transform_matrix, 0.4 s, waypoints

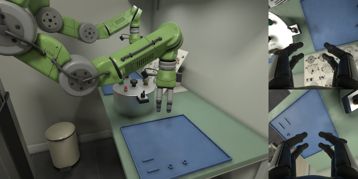R 480 -189 149, 0 0 -100, 61 79 0, 30, tips 19 -23 146, 18 23 146, -18 23 146, -18 -22 146. L 585 288 222, 0 0 -100, 42 91 -1, 56, tips 19 37 146, 18 -36 147, -18 -36 146, -18 36 146. Base. Camera 141 -639 465, 39 83 -41, 90 -43 -1
right matrix: -0.793 0.609 0.000 0.480 0.609 0.793 -0.001 -0.189 0.000 -0.001 -1.000 0.149; gripper: 0.030; thumb: 0.019 -0.023 0.146; index: 0.018 0.023 0.146; middle: -0.018 0.023 0.146; ring: -0.018 -0.022 0.146
left matrix: -0.906 0.424 -0.004 0.585 0.424 0.906 -0.004 0.288 0.002 -0.006 -1.000 0.222; gripper: 0.056; thumb: 0.019 0.037 0.146; index: 0.018 -0.036 0.147; middle: -0.018 -0.036 0.146; ring: -0.018 0.036 0.146
base: 0.000 0.000 0.000

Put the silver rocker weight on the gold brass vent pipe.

done
